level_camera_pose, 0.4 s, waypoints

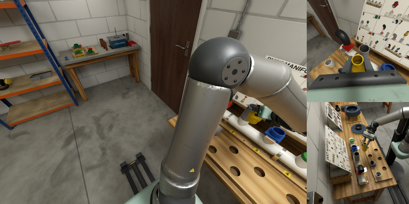R 484 407 388, 21 57 79, 97 0 -26, 31. Base. Camera 646, 0 68 73, 100 0 0
R621602347521557579597500474031 B500500500

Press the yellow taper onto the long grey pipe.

R632594363526557578595500468022
